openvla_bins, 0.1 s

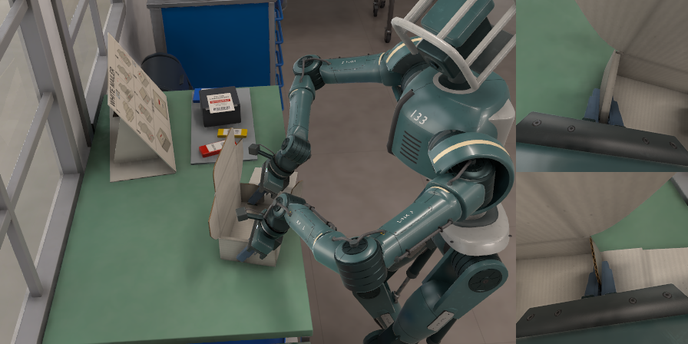R -13 72 1760, -53 62 58, 8 -64 77, 2. L -38 203 1590, -53 58 62, 18 -64 75, 10. Base. Camera 2044, -3 -77 -64

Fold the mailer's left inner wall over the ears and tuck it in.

128 128 128 128 128 128 0 128 128 128 128 128 128 19 128 128 128
